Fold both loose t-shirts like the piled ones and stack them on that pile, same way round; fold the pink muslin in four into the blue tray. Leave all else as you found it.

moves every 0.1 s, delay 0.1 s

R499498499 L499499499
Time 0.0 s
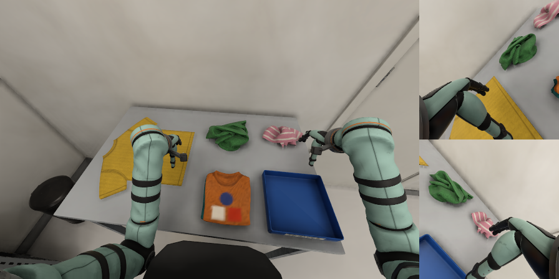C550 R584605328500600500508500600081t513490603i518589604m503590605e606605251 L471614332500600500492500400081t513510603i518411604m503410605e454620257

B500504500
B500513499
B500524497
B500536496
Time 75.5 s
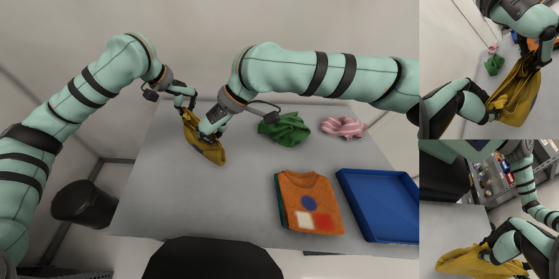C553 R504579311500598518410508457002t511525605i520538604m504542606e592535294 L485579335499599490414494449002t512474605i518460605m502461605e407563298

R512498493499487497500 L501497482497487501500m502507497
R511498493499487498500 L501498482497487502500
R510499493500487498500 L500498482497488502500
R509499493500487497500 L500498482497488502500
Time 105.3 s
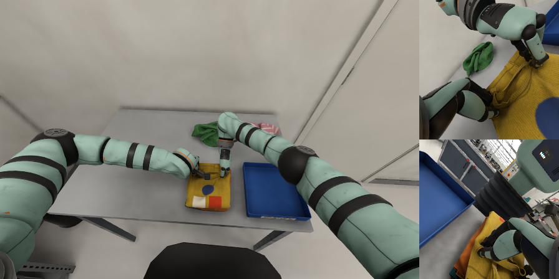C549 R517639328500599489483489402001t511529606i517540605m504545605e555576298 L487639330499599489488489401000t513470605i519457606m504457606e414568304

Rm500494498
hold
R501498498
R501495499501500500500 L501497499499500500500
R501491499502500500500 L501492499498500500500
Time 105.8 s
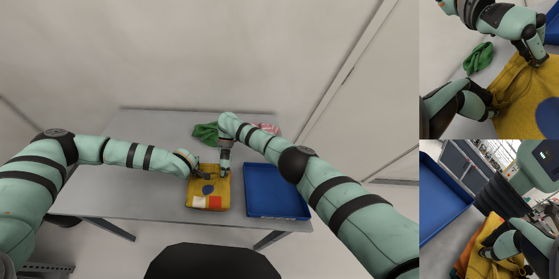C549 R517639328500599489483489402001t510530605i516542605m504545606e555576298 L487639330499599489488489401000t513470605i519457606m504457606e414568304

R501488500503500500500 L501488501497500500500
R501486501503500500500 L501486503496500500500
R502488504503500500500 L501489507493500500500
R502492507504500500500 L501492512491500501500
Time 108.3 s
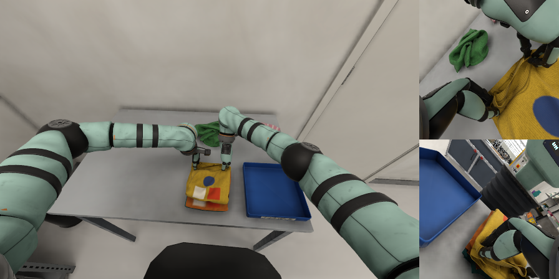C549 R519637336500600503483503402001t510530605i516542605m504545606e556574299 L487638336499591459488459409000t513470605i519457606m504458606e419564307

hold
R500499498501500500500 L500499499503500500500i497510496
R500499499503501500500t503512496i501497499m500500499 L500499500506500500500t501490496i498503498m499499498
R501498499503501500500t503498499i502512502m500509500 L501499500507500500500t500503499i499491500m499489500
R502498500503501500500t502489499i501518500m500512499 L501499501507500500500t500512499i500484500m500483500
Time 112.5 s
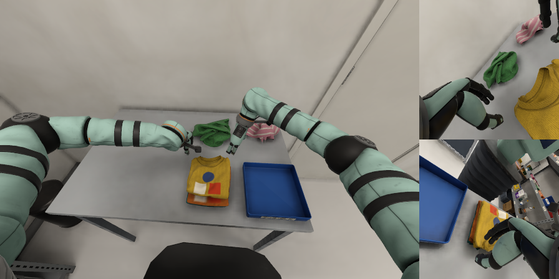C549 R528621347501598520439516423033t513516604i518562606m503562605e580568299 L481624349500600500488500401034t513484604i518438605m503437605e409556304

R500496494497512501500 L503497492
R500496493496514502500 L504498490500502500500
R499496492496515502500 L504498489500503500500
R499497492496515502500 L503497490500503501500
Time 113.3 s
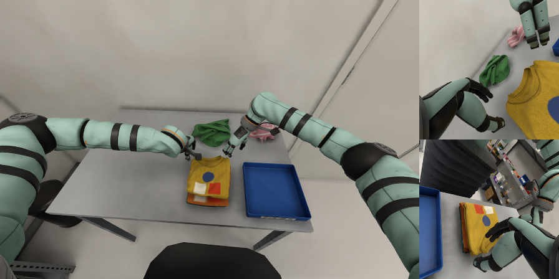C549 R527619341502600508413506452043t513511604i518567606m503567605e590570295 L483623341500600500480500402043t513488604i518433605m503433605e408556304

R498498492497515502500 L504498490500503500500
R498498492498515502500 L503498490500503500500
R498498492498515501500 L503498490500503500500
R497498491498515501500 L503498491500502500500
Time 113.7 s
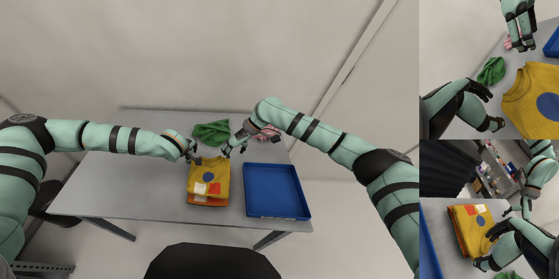C549 R526619338501600504404502474043t513511604i518567606m503567605e596572291 L484622337500600500477500403043t513488604i518433605m503433605e408557303

R497499491498515501500e511498494 L502499491500502500500
R497499491498515501500 L502499490500502500500
R497498491499515501500 L502499490500502500500
R498498491499515501500 L503499490500502500500
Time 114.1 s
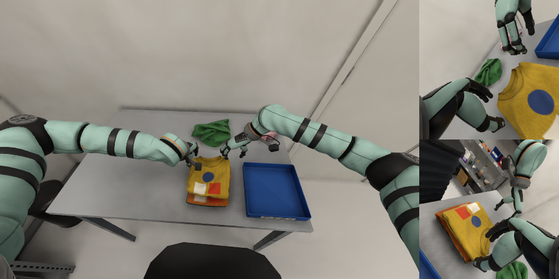C549 R524619335501600501400501497043t513511604i518567606m503567605e601571289 L485622334500600500473500404043t513488604i518433605m503433605e407557303

R497499491499515501500 L502498491500503500500
R496500491500516500500 L502499491
R495500490500516500500 L502499490500502500500
R495500489500517500500 L502499490500503500500
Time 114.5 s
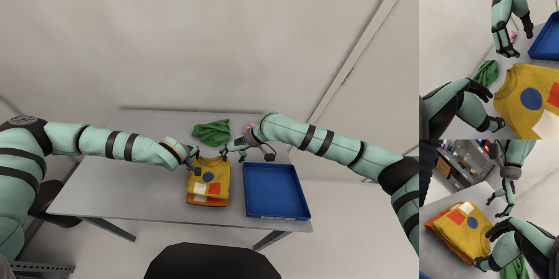C549 R523619331500600500402500521043t513511604i518567606m503567605e605571286 L486622330500600500470500405043t513488604i518433605m503433605e407558303

R494501489500518500500 L502500490500503500500
R493501489500518501500 L502500489500502500500
R493501489500518501500 L502500489500502500500
R493502489500518500500 L502501490500503500500
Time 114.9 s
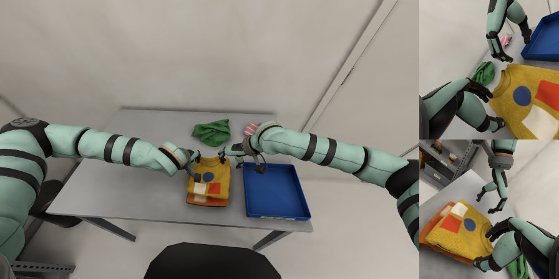C549 R520620327500600500411500546043t513511604i518567606m503567605e607571284 L487623326500600500466500406043t513488604i518433605m503433605e407559303

R493503488500518500500 L502501490
R492504489500517500500 L501501490500502500500
R493504490500517500500 L501502490500502500500
R493504489500516500500 L501502491500502500500
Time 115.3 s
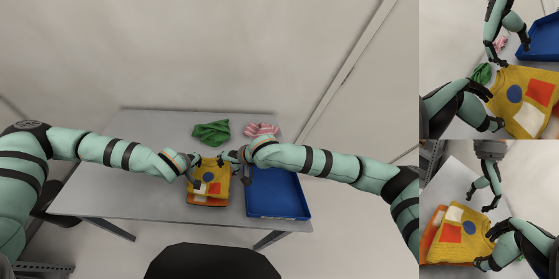C549 R517622322500600500427500569043t513511604i518567606m503567605e605576284 L488624322500600500463500407043t513488604i518433605m503433605e407560303

R493505490500515500500 L502502492500502500500
R494506491500514500500 L501503493
R495506491501512500500 L501503494500501500500
R496507492500510499500 L501503495
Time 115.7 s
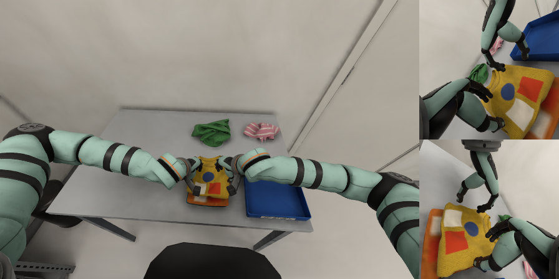C549 R515624319499600500445500584043t513511604i518567606m503567605e601582283 L489625319500600500461500408043t513488604i518433605m503433605e407562302

R497508493500508499500 L500505495500501500500e501501500
R498511494500507500500 L500509496
R498515494500506500500 L500514497
R499518495500504500500 L500518498
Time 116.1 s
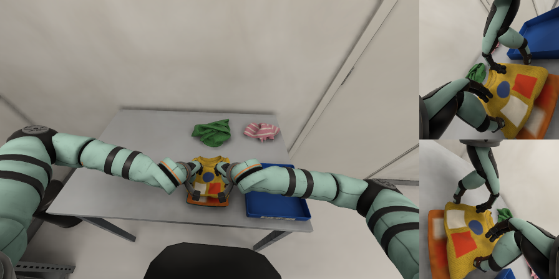C549 R513629316500600500457500590043t513511604i518567606m503567605e597588282 L489629317500600500459500409043t513488604i518433605m503433605e408564302

R499519496500503500500 L500519499
R500515497 L500515499
R500509498501501500500 L500510498
R500504498 L500504499
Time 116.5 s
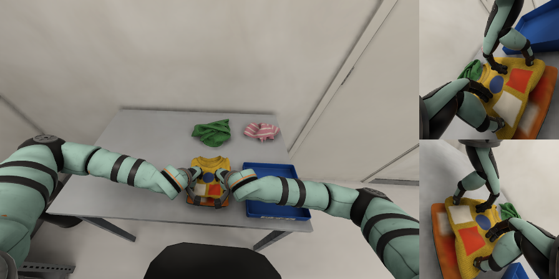C549 R513637315500600500462500592043t513511604i518567606m503567605e595593278 L489637317500600500459500409043t513488604i518433605m503433605e408570301

hold
R500500499i500501500
Rm500501501
hold
Li500499500
R500500499t500494500i500506499m500506500 L500500499t500506500i500493500m500495500
R501502499t500490500i500510499m500510500 L500502499t500510500i500489499m500492500
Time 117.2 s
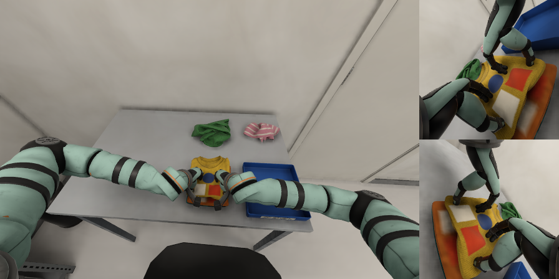C549 R513639314500600501462499593043t512512604i518567606m503567605e595594278 L489638317500600500459500409043t513488604i518433605m503433605e408571300

R501503499t501489500i500511499m500511500 L500503498t500511500i500489499
R501503498t501491500i501509500m500510500 L500502498t500509499m500495500
Rt501493500 L499501498i500494500m500496501
R501502499m500507500 Li500496500
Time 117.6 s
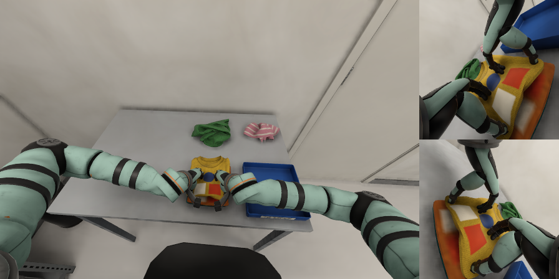C548 R513639314500600501462499593060t513503605i518576605m503574605e595595278 L489639317500600500459500409061t512498604i518424605m503426605e408572301

R500502498t500498499i500501500m500503500 L499501498t501500500
R500502498t500508500i500494500m500498500 L499501497t500494501i500504500m500501500
R500501497t500514500i500490500m500495500 L499501496t500488501i500508501m500504500
R501501495t500516500i500489500m500494500 L499501495t500484501i500512501m500506500
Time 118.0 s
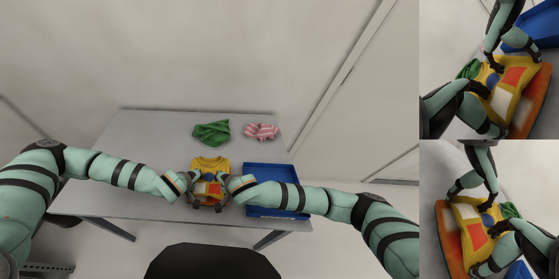C548 R513639314500600501462499593064t513500604i518577605m503576604e596595277 L488639316500600501460501409064t513499604i518422605m503424605e408572300

R501501494i500490501m500493501 L499500494i500510500m500506500
R501501493t500506500i500492500m500492501 L499500493t500494500m500506500
R501501492t500501500 L499501492t500498499i500505499m500506499
R501501492i500495500m500494500 L498500491i500504500m500506500
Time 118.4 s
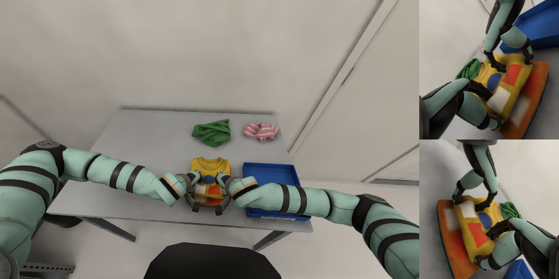C549 R513639312499600501462499593042t513515604i518569606m503571605e596596276 L488639314500600501459501409043t513485605i517432605m503429605e407573299

R501502494 L498500493m500506500e500499501
R501502496t500499500m500495500 Lt500501500
hold
Rt499498500 Lm500503500
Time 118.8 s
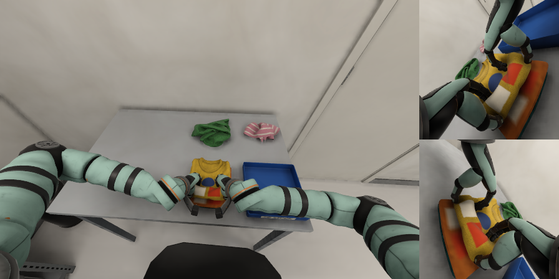C549 R513639310499600502462498593041t513515604i518567606m503569605e597596275 L488639312500600501459501409039t513485604i518434605m503433605e407573299

hold
R501497498i500497500e500495504 L500496498t500501500
R501489498t500499500 L500488498
R502480499 L499479499
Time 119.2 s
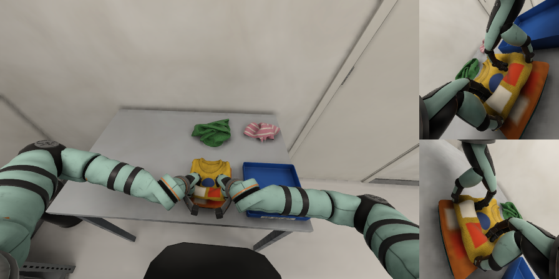C549 R513638310500600501462499593040t513513604i518566606m504566605e597595276 L488638311500600500459500409038t513486604i518435605m503435605e407572299

R503473501 L497473501
R506471503i500499500m500499500 L495471504t500502500i500497500m500497500
R509472507t500496500i500506500m500506500 L491472507t500508500i500492500m500491500
R514474511t500491500i500511500m500511500 L487474511t500510500i500490500m500490500e486472498
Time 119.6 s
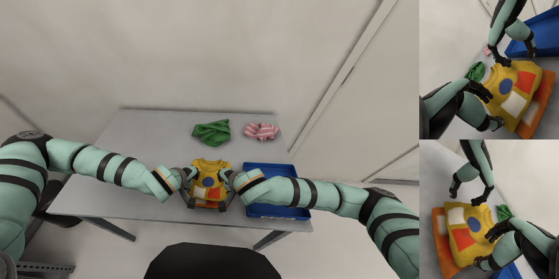C549 R516627311500600501462499593039t513512604i518564606m504564605e598591278 L486627313500600500459500409040t513487604i518434605m503434605e405565300

R520476516500501500500 L482476516
R525479520 L477479521
R530482524500501500500 L473481526
R531485526500502500500 L470485528m500499500
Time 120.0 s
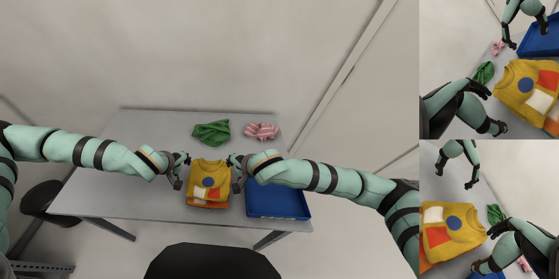C549 R525618319500600500463500593058t513504604i518575606m503575605e605583280 L477617321500600500459500409058t513496604i518426605m503426605e397553297

R531489526 L471489528
R528493523500501499500 L474494524
R521497518 L480497518
R513498511500501500500 L488498510
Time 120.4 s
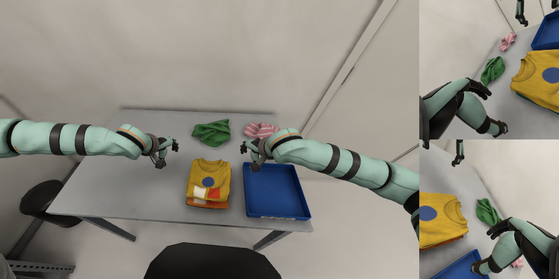C549 R538614330500600500465500594059t513504604i518575606m503575605e613575277 L465614333500600500459500409059t513496604i518425605m503425605e389545290

R506498503 L495498503
hold
hold
R500499499
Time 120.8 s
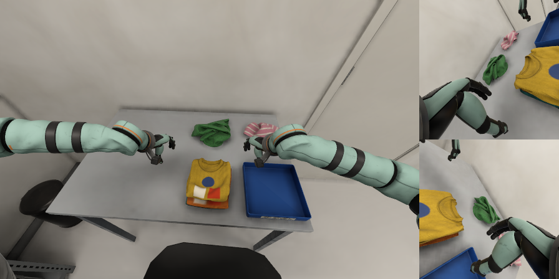C549 R540614332500600500466500594059t513504604i518575606m503575605e615574276 L462613335500600500459500409059t513496604i518425605m503425605e387544288

hold
hold
R499499500 L501500499
hold
R500499499
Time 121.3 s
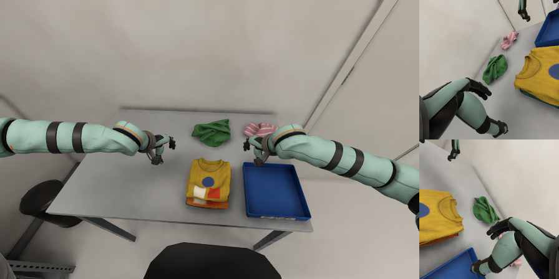C549 R540614332500600500466500594059t513504604i518575606m503575605e614574276 L463614335500600500459500409059t513496604i518425605m503425605e387544288

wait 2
B504502500
B514508500
B526514500
B532517500
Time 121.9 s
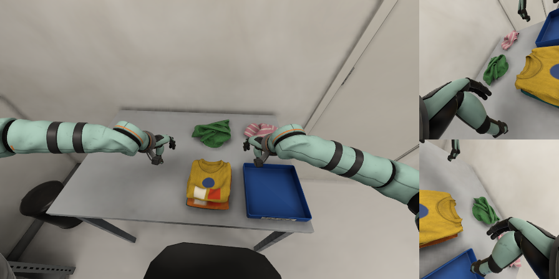C548 R539613333500600500466499594059t513504604i518575606m503575605e613574279 L462613336499600501459500409059t513496604i518425605m503425605e386545291

B528515500
B516509500
hold
hold
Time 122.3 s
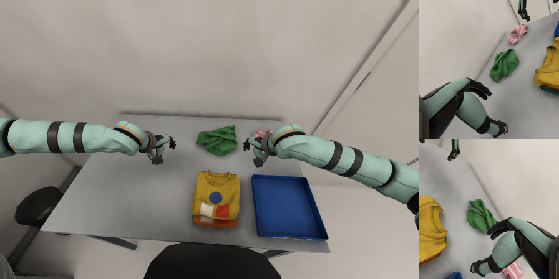C549 R540615331500600498466502594059t513504604i518575606m503575605e616573272 L463615333500600499459499409059t513496604i518425605m503425605e389544284

hold
hold
hold
hold
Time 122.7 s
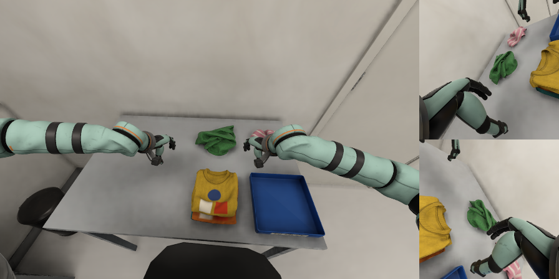C548 R539613333500600501466499594059t513504604i518575606m503575605e613574278 L462613335499600501459500409059t513496604i518425605m503425605e386545290

hold
hold
hold
hold
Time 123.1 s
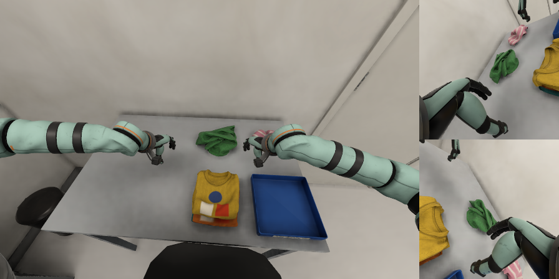C549 R540614332500600500466500594059t513504604i518575606m503575605e615574275 L463614334500600500459500409059t513496604i518425605m503425605e388544287

R500498500 L500498500
Re500502503 Le500502501
Re502505505 L500498500e499504501
R500498499e503507506 Le498506501
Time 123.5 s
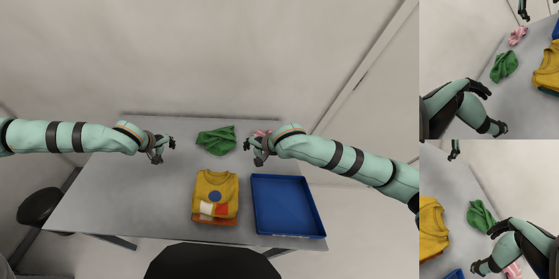C549 R540613332500600500466500594059t513504604i518575606m503575605e614573276 L463613335500600500459500409059t513496604i518425605m503425605e387544288

Re503507508 Le498506500
Re503507508 Le498507501
Re502507508 L500498499e498508501
Re502507508 Le498508501
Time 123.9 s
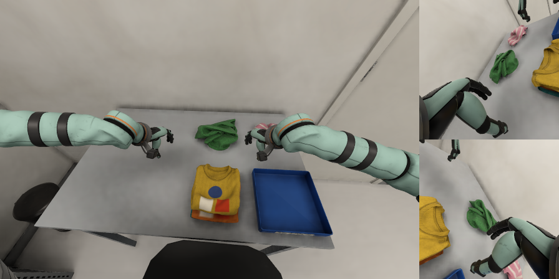C550 R540605329500600500466500594059t513504604i518575606m503575605e615568276 L462605331500600500459500409059t513496604i518425605m503425605e386539285

R500499499e502507508 L500499499e499508501
R500499499e501505506 Le499506501
Re500503504 L500499499
hold
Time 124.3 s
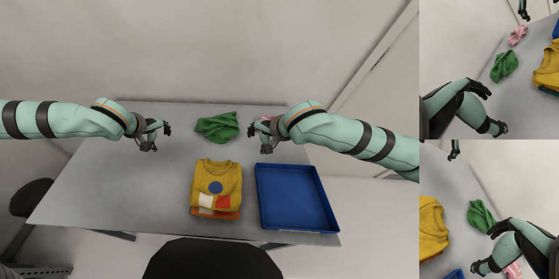C552 R539597325500600500466500594059t513504604i518575606m503575605e616563275 L462597328500600500460500409059t513496604i518425605m503425605e385534281

hold
hold
L501499499
hold
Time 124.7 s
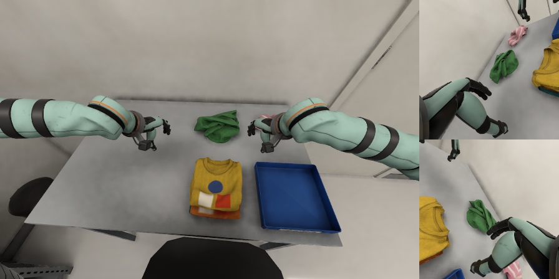C552 R539596325500600500466500594059t513504604i518575606m503575605e616563276 L462596327500600500459500409059t513496604i518425605m503425605e384534281

R500500501t500504500i500498500m500497500 L501500500t500495500i500503500m500503500
R501501507501500500500t500506500i500492500m500495500 L503501502t500494500i500505500m500505500
R501503513i500491500m500495500 L506503506t500494500i500505500m500505500
R501504521502499500500t500505500i500496500m500495500 L510505510t500495500i500505500m500505500
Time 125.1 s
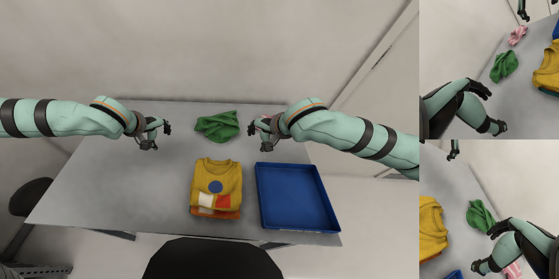C552 R539597327500600500466500594053t513507604i518572606m503573605e616563276 L463597328500600500460500409053t513493604i518428605m503427605e385534282

R502506527503499500500t500504500i500497500m500495500 L512507512500501500500t500495500i500505500m500505500
R502507531504499500500t500502500m500499500 L514508514t500498500i500501500m500501500
R502507533504499500500t500506499i500494499m500498499 L515508515t500493500i500504500m500502500
R502507534504500500500t500501500i500499500m500499500 L514508515501501500500t500499500i500501500m500501500
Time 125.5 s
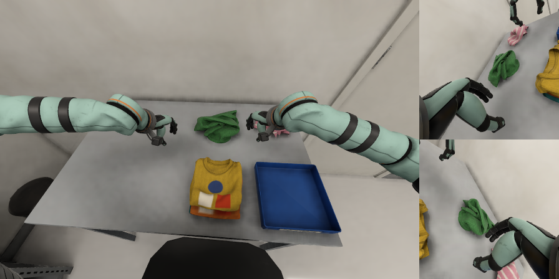C552 R540600338500600504464497593043t513511604i518566606m504567605e612566278 L468600334500600500459499409042t513488604i517433605m503433605e390538288

R502507534504500500500t500506500i500496500m500497500 L514508515t500494500i500505500m500503500
R501507534504499500500t500499500i500502500m500499500 L515508515t499502500i501500500m500501500
R501507534504499500500t500499500 L515509515500501499500i500499500
R502507534505499499500 L515509515
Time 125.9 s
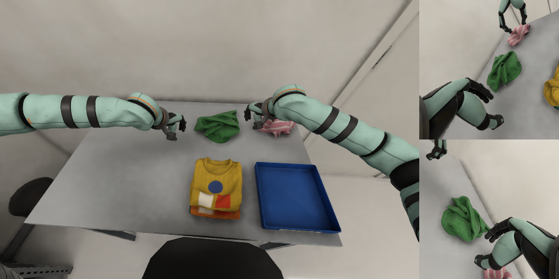C552 R540604354500600508463493593036t513516604i518563605m504565605e606569282 L474605341499600500458500409036t513484604i518436605m503435605e397542294

R502507534505499499500 L515508515501501500500
R501507534504500500500 L515508515
R501507534504500500500 L515508515
R502507533505499500500 L515508515500501500500
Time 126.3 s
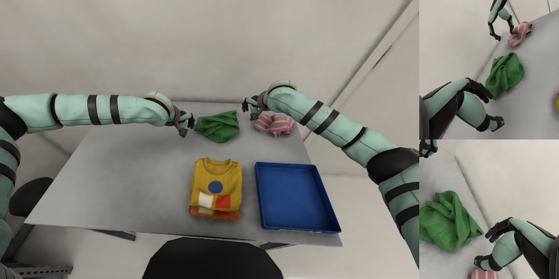C552 R541608370501599513462488592039t513514604i518565605m504566605e598571287 L481609348500600500456500410040t512487604i517435605m503434605e404546299

R502506533505499500500 L514508514
R501506530504499500500 L513507513
R500504525503500500500 L511506511501501499500
R501503518503500500500 L508504507
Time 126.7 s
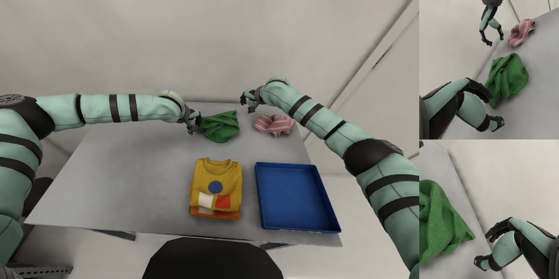C552 R542611385500598518461484590039t513514604i518565605m504566605e588571292 L487613355499600499456499410040t512487604i517435605m503434605e411550303

R501501512 L505502504
R500499505502500500500 L503500502
Le504498502
hold
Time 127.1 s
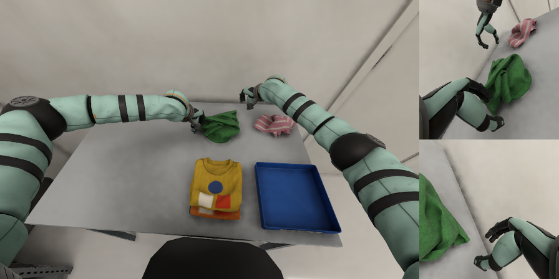C552 R542613391500598520460482590039t513514604i518565605m504566605e582570294 L490615358500600500455500411040t512487604i517435605m503434605e414552304

hold
hold
hold
L499498499
R500497498
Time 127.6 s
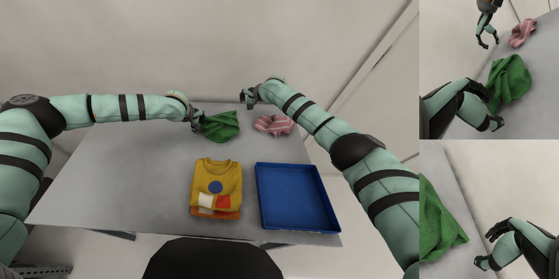C552 R542613391500598521460481590039t513514604i518565605m504566605e582570294 L490615358500600500455500411040t512487604i517435605m503434605e415551305

L500498499
R500498498
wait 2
R498498499t500501500i500498500m500498500 L499498502500498500500
R495498501501501500500t500505500i500497500m500499500 L498498507500495500500
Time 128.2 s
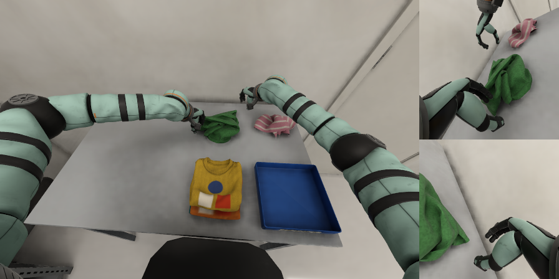C552 R542613391500598521460481590039t513514604i518565605m504566605e582570294 L490615358500600500455500411040t512487604i517435605m503434605e414551304

R492499503502501500500t500502500m500498500 L498500513500493500500
R491501504503501500500t500502500m500500501 L497501518500491500500
R490503505503501500500t500506499i500496499m500497500 L497502519501490500500
R489504505504501500500t500500501i500499500m500500501 L498503518501490500500
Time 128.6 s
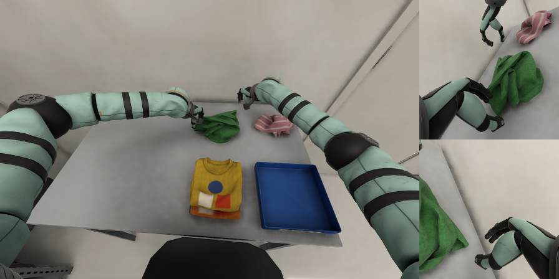C552 R539613393500597523462479590035t513516604i518563605m504564605e579570295 L488616364500600499464499407040t512487604i517435605m503434605e418552306

R490505504504501500500t500505500i500497500m500498500 L497505515501490501500
R492506503504502500500t500499500i500501500m500499500 L498506511501491501500
R493509502505502500500t500499500m500498500 L500510508502492500500
R495514500505501500500i500501500m500499500 L501515505504493499500
